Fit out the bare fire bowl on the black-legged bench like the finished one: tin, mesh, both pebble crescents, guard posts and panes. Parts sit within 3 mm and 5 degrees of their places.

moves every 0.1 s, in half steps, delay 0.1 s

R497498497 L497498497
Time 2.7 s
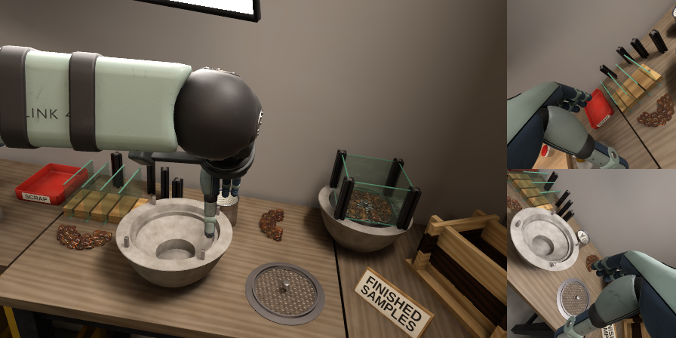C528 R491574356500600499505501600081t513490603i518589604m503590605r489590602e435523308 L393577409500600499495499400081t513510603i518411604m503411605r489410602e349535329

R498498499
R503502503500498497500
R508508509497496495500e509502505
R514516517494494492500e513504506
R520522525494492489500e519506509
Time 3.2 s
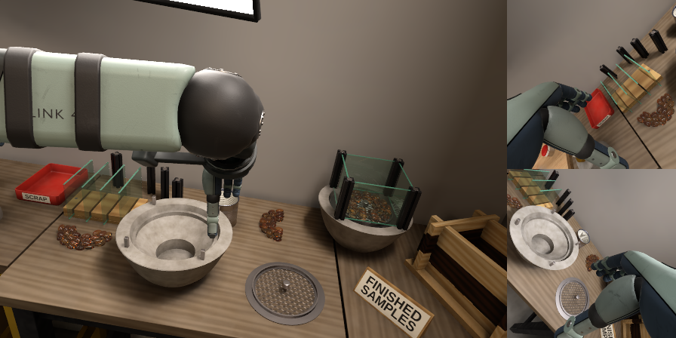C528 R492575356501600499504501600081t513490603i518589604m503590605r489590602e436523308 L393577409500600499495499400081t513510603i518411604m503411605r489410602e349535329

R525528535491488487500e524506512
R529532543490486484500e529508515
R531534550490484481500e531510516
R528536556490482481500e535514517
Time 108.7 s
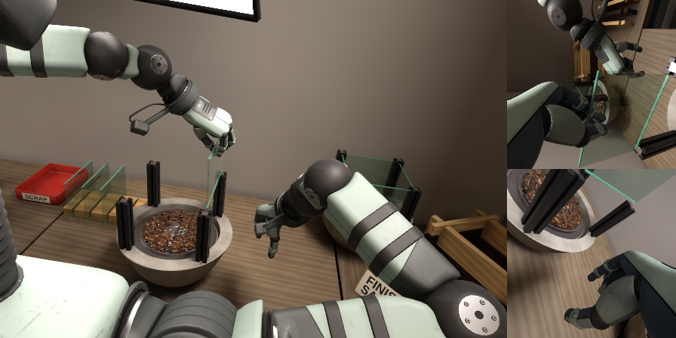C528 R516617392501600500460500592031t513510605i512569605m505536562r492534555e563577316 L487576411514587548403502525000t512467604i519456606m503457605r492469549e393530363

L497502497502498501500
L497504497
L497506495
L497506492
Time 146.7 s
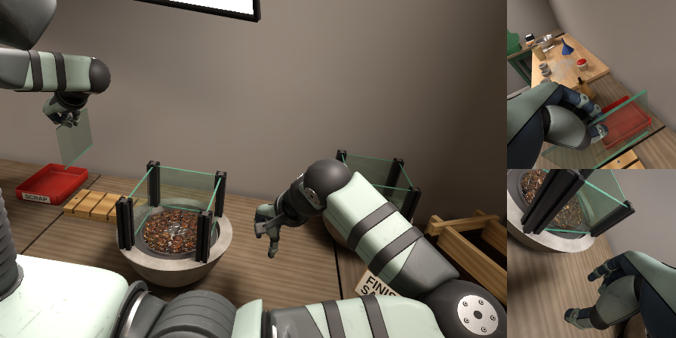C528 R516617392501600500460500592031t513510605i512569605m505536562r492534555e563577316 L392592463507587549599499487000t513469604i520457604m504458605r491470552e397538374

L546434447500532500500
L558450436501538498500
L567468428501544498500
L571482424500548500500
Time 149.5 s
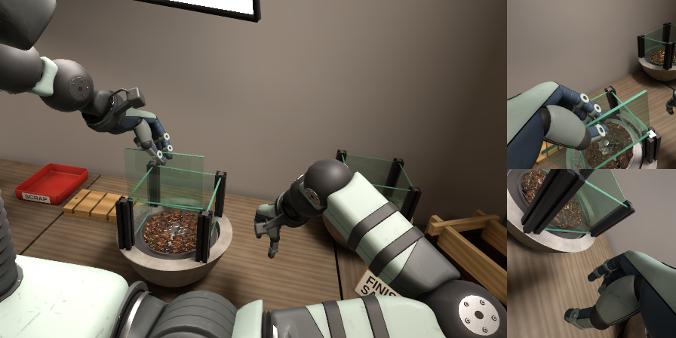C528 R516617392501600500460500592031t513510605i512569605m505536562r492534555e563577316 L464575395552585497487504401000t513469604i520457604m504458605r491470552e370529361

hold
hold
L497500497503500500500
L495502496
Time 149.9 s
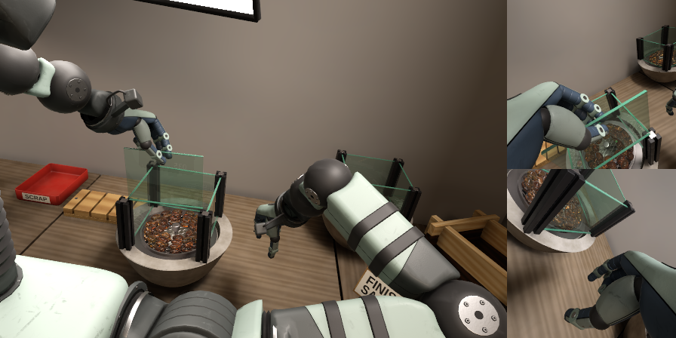C528 R516617392501600500460500592031t513510605i512569605m505536562r492534555e563577316 L464575395553585497487505401000t513469604i520457604m504458605r491470552e370529361

L495506496503500500500
L497508497
L494506498
L490504499
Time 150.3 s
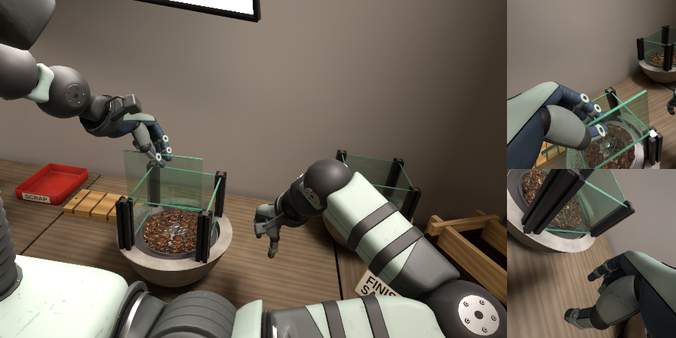C528 R516617392501600500460500592031t513510605i512569605m505536562r492534555e563577316 L464576395553585499487507401000t513469604i520457604m504458605r491470552e370529361

L490506499
L494510498
L504510495500500503500
L511508496501500508500
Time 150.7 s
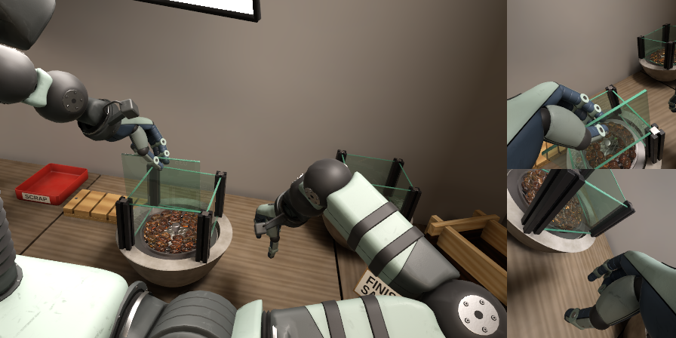C528 R516617392501600500460500592031t513510605i512569605m505536562r492534555e563577316 L463578395553585499487507401000t513469604i520457604m504458605r491470552e369529361

hold
hold
hold
hold
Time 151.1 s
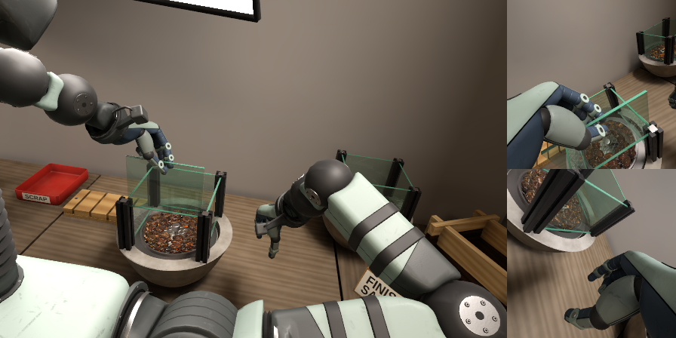C528 R516617392500600500460500592031t513510605i512569605m505536562r492534555e563577316 L465580395549587499486507401000t513469604i520457604m504458605r491470552e372529361

L497498497
hold
hold
L500498497
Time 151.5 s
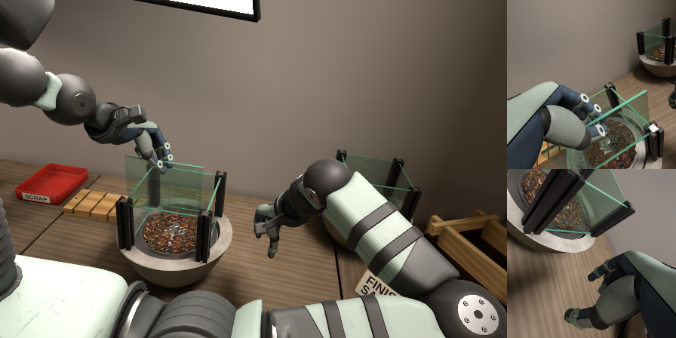C528 R516617392501600500460500592031t513510605i512569605m505536562r492534555e563577316 L465580395549587499486507401000t513469604i520457604m504458605r491470552e372529361

hold
hold
hold
L497520497
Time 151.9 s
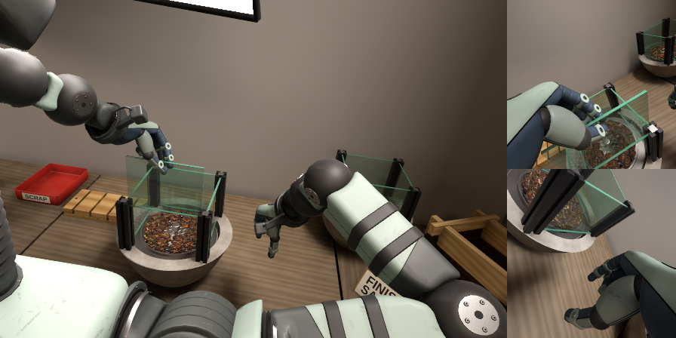C528 R516617392501600500460500592031t513510605i512569605m505536562r492534555e563577316 L465580395549587499486507401000t513469604i520457604m504458605r491470552e373529361

L497540497
L497554497
L497560497e515516529
L497564497
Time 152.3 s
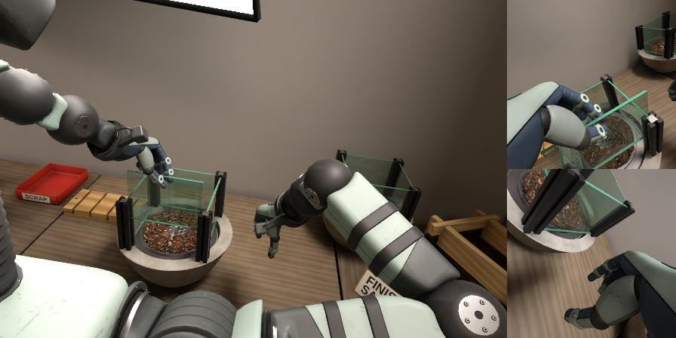C528 R516617392501600500460500592031t513510605i512569605m505536562r492534555e563577316 L465589394549587499486507401000t513469604i520457604m504458605r491470552e374530363

L497562497
L497554497
L497546497
L497532497
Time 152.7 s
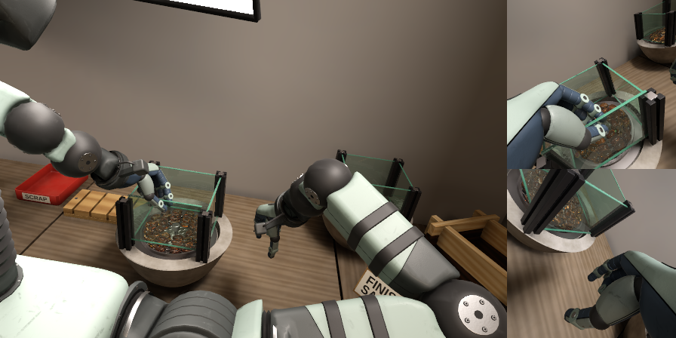C528 R516617392501600500460500592031t513510605i512569605m505536562r492534555e563577316 L465602394549587499486507401000t513469604i520457604m504458605r491470552e378533369

L497520497
L497510497
hold
hold
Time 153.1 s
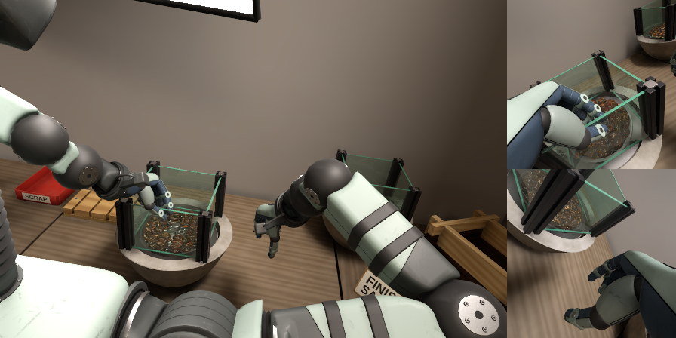C528 R516617392501600500460500592031t513510605i512569605m505536562r492534555e563577316 L465606394550587499486507401000t513469604i520457604m504458605r491470552e380534371

Lt500494498i499503499m500503498
Lt499500500i500501500m500501500
Lt500501500i500499500m500499500
hold
Lt500501500i500499500m500499500
Li500498500m500499500
Lt500505500i500494500m500495500
Lt500509500i500490500m500488500r500499501
Lt500511500i500487501m500485500r500498501
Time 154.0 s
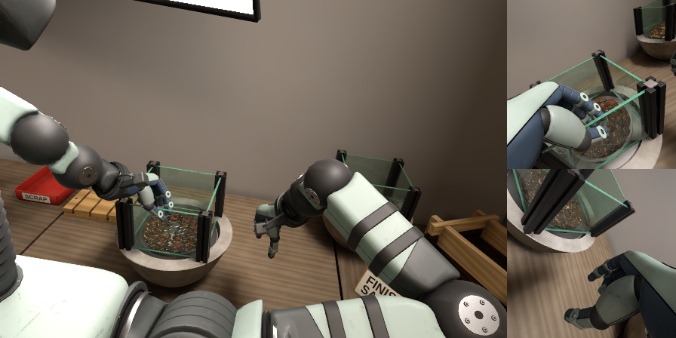C528 R516617392501600500460500592031t513510605i512569605m505536562r492534555e563577316 L465606394549587499486507401006t513472604i520454604m504455605r491470552e380534371

Lt500512500i500486501m501485500r500496503
Lt500512500i500487501m501487500r500496504
Lt500512500i500488500m501488500
Lt500512500i499488500m500488500r500498503
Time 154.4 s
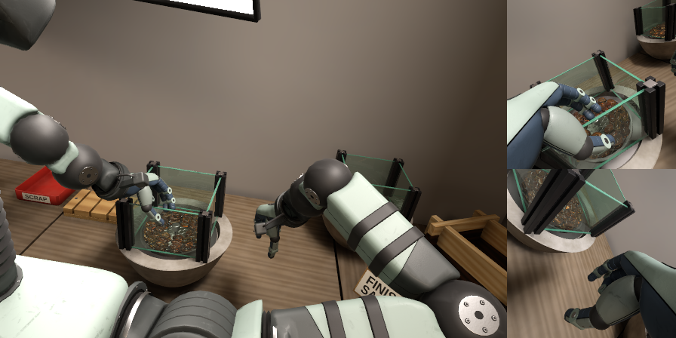C528 R516617392501600500460500592031t513510605i512569605m505536562r492534555e563577316 L465606394549587499486507401035t513486604i520438605m505438605r492467554e380534371

Lt500512500i499488500m500488500r500498503
Lt500512500i500488500m500488500r500499503
Lt500512500i500489500m500489500
Lt500510499i500490499m500489500
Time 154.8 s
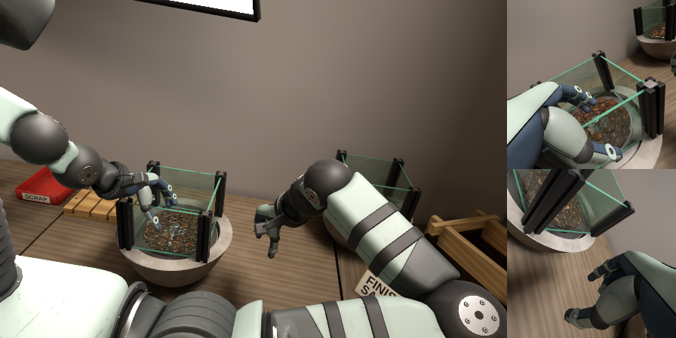C528 R516617392501600500460500592031t513510605i512569605m505536562r492534555e563577316 L465605394549587499486507401061t513498604i520425606m505425605r492465555e380534371

Li500492499m500491500r500500502
Lt500503499
Lr500501502
L498490499
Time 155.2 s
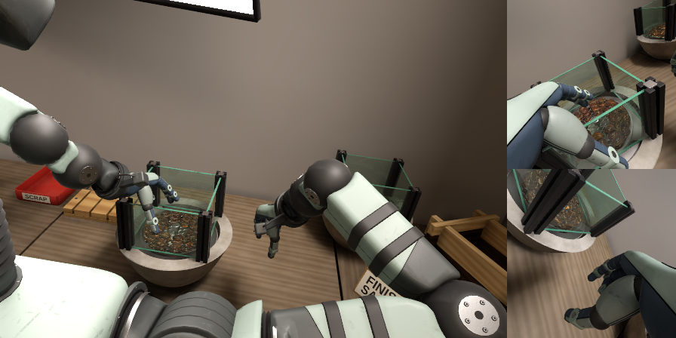C528 R516617392501600500460500592031t513510605i512569605m505536562r492534555e563577316 L465605394549587499486507401081t513510603i520411604m505411606r492465556e380534371

L498466499
L489442498500504500500r500501499
L468430494503510505500
L440438490506522511500r500500498e411508481
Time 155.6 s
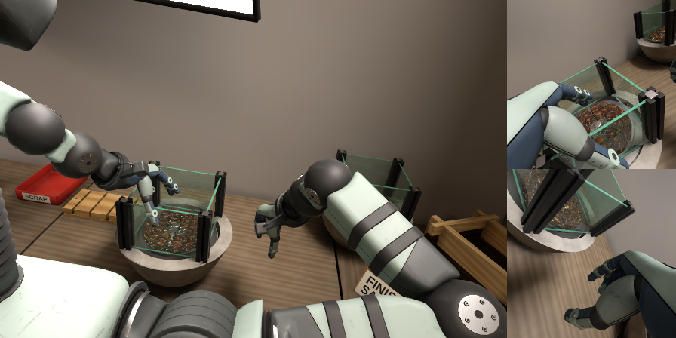C528 R516617392501600500460500592031t513510605i512569605m505536562r492534555e563577316 L464599394549587499485506401081t513511603i520411604m505410606r492466558e376533368

L411458489510536516500
L392478491511544520500r500500499
L386482491513546522500
L387482487512546523500
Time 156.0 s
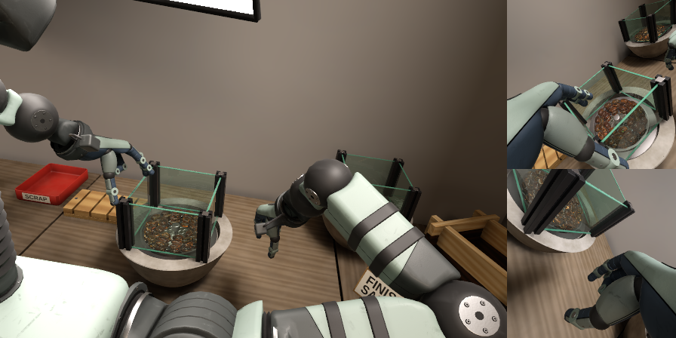C528 R516617392501600500460500592031t513510605i512569605m505536562r492534555e563577316 L447590393538592494462510408081t513511603i520411604m505410606r492466556e353537363

L388482486512546523500
L391484485513546522500
L390484487514546523500
L390484487513546525500e451552474
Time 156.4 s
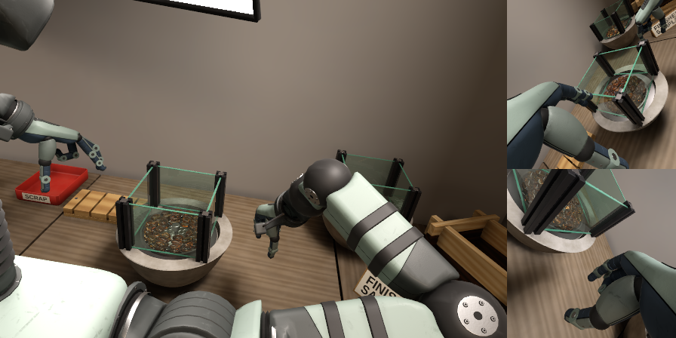C528 R516617392501600500460500592031t513510605i512569605m505536562r492534555e563577316 L423587390521597493432510427081t513511603i520411604m505410606r492466555e331550354

L391482488512546523500e465546483
L408486490510538519500e478530486
L433490489508528515500e487512484
L460492492505518510500
